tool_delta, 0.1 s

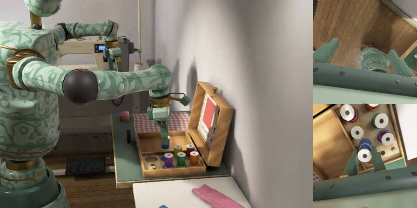R 30 530 1174, 13 99 -1, -7 0 -100, 27. L -201 474 1864, 9 99 5, 43 1 -90, 110. Base. Camera 619, 0 33 94, 100 0 0

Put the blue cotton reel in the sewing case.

R499500506500500500494 L500500500
